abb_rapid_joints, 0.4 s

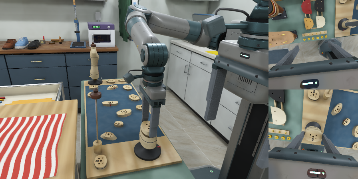R joints 103 7 -106 100 100 -74 90, 532 63 126, 0 0 -100, -2 -100 0, 78. L joints 108 64 -84 120 -71 105 -121, 474 353 298, 0 0 -100, 0 -100 0, 128. Torso joints 673. Base. Camera 741 579 509, -25 -88 -40, -96 26 3
T_ROB_R: MoveAbsJ [102.9,7.3,-106.2,99.8,100.2,-73.8,90.2], vmax, fine, tool0;
T_ROB_R: g_MoveTo 78.3;
T_ROB_L: MoveAbsJ [108.5,63.8,-83.9,119.7,-71.4,105.3,-121.1], vmax, fine, tool0;
T_ROB_L: g_MoveTo 128.0;
Set_torso [672.5];
Set_base [0.0,0.0,0.0];

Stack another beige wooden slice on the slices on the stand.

T_ROB_R: MoveAbsJ [102.4,7.2,-106.5,99.8,99.6,-73.4,90.9], vmax, fine, tool0;
T_ROB_R: g_MoveTo 74.4;
Set_base [0.0,-0.1,0.0];
